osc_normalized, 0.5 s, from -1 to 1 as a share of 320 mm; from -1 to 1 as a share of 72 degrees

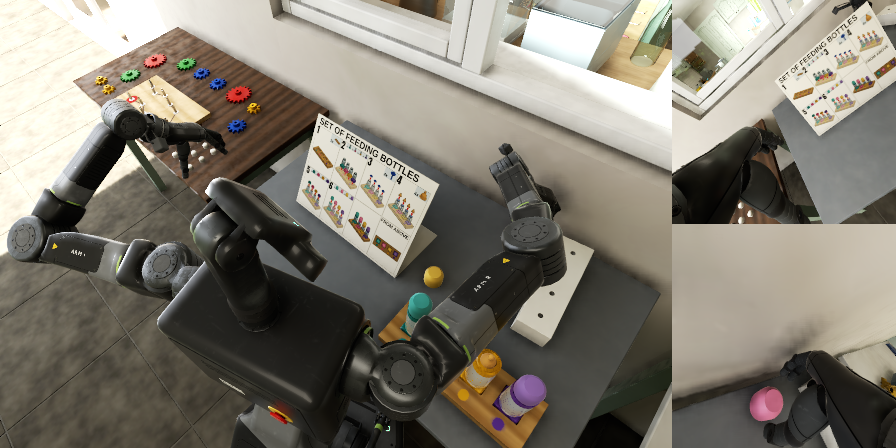R 661 -362 70, 0 0 -100, 42 -91 0, 68, tips 15 5 124, 24 88 125, 6 88 125, -10 40 66, -21 39 60. L 331 434 293, 0 -1 -100, -94 34 0, 96, tips 15 12 123, 21 -106 124, 4 -106 125, -13 -107 122, -28 -104 102. Base. Camera -123 -254 974, 49 33 -81, 45 -89 -10

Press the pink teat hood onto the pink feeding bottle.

[0.002, 0.002, -0.088, 0.006, -0.002, 0.000, -0.13, 0.000, 0.026, 0.000, 0.000, -0.026, 0.000, 0.002, -0.022, 0.002, 0.000, 0.000, 0.000, 0.000, 0.000, 0.000, 0.000, 0.000, 0.000, 0.000, 0.000, 0.000, -1.00, 0.000, 0.000, 0.000, 0.000, 0.000, 0.000, 0.000, 0.000, 0.000, 0.000, 0.000, 0.000, 0.000, 0.000, 0.000, 0.000, 0.000, 0.000]
